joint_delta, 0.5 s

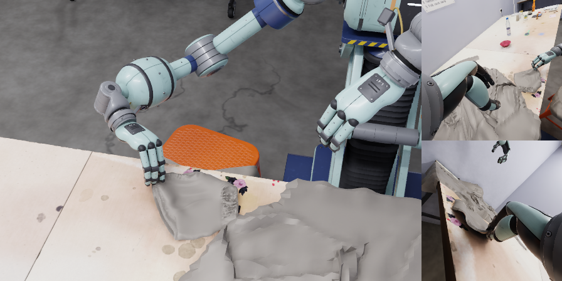R joints 3 44 29 78 108 -82 -84, 481 -503 790, 48 36 -80, 45 68 58, 0, tips 15 41 125, 22 51 126, 2 47 124, -12 47 122. L joints 103 10 -77 82 -90 68 -140, 536 -137 1065, -18 -19 -96, -77 64 1, 42, tips 15 -18 125, 21 -75 126, 4 -75 125, -12 -76 122. Torso joints 291. Camera 1277 -178 1748, -69 -17 -71, -22 97 -2

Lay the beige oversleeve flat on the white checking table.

R504509507447507476460500t504533483i497479490m502493496r500500500 L500500500500500500500501t500500499i500499500m500500500r500500499
